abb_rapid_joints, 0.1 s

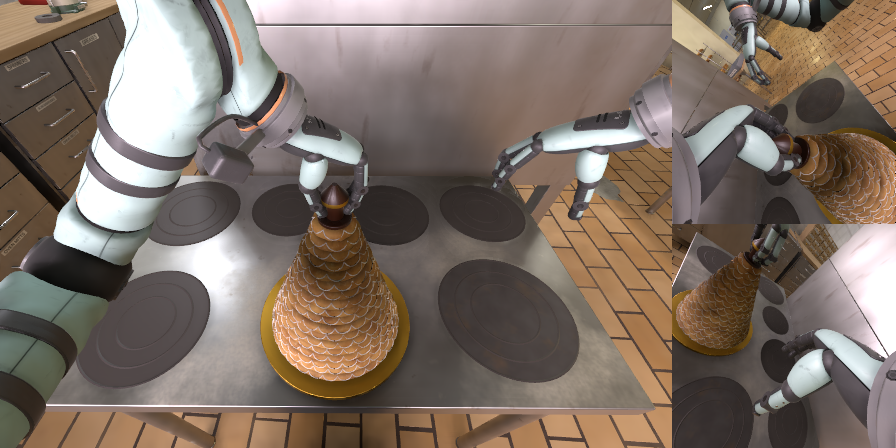R joints 59 57 3 114 135 -133 51, 480 -247 278, 0 -1 -100, 64 77 -1, 76, tips 13 -5 105, 18 83 106, 4 84 106. L joints 81 28 -22 110 121 -129 57, 456 -1 284, 1 -1 -100, -34 94 -1, 16, tips 13 -23 104, 18 -52 105, 3 -51 105. Torso joints 163. Base. Head 0 33. Camera 204 -1 517, 69 0 -72, 0 -100 0
T_ROB_R: MoveAbsJ [58.6,57.2,3.4,114.1,135.3,-133.2,50.8], vmax, fine, tool0;
T_ROB_R: g_MoveTo 76.1;
T_ROB_R: Set_thumb [12.9,-5.1,104.7];
T_ROB_R: Set_index [17.9,83.2,105.5];
T_ROB_R: Set_middle [3.8,83.9,105.5];
T_ROB_L: MoveAbsJ [81.2,27.6,-21.6,110.4,120.8,-128.9,57.4], vmax, fine, tool0;
T_ROB_L: g_MoveTo 15.9;
T_ROB_L: Set_thumb [12.7,-22.9,104.2];
T_ROB_L: Set_index [18.1,-51.7,105.2];
T_ROB_L: Set_middle [2.9,-51.1,105.1];
Set_torso [163.4];
Set_base [0.0,0.0,0.0];
Set_head [0.0,32.9];

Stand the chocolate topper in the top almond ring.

T_ROB_R: MoveAbsJ [63.3,60.5,1.1,111.7,138.3,-132.4,51.6], vmax, fine, tool0;
T_ROB_R: g_MoveTo 75.9;
T_ROB_R: Set_thumb [13.1,-5.1,104.7];
T_ROB_R: Set_index [17.9,83.9,105.5];
T_ROB_L: MoveAbsJ [81.3,27.7,-21.7,110.3,120.9,-128.9,57.4], vmax, fine, tool0;
T_ROB_L: g_MoveTo 16.9;
T_ROB_L: Set_thumb [12.7,-22.1,104.2];
T_ROB_L: Set_index [18.1,-52.7,105.2];
T_ROB_L: Set_middle [2.9,-52.1,105.1];
Set_base [0.2,0.0,0.0];
